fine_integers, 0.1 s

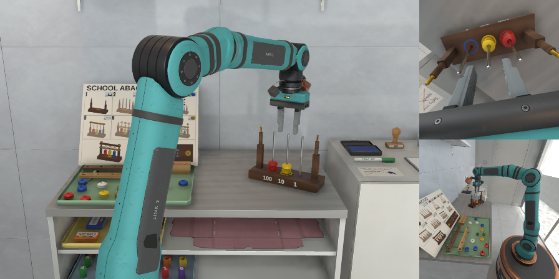R 742 -257 179, 0 0 -100, 26 96 0, 38. Camera -659 -412 599, 91 27 -31, 28 -96 0
74187,-25737,17891,-4176,-31107,-12,3833

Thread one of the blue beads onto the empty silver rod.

73520,-24659,22345,-4174,-31092,-18,3833
